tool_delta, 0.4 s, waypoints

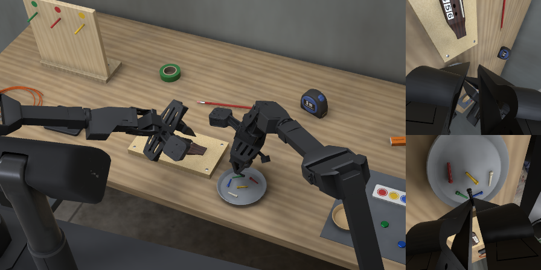R -12 1265 1089, -36 93 -5, -40 -21 -89, 3. L -119 1192 1135, 61 71 36, 56 -70 44, 14. Camera 1314, -5 72 69, 100 8 0

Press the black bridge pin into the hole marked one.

R470481501480484587497 L503499508501501500500
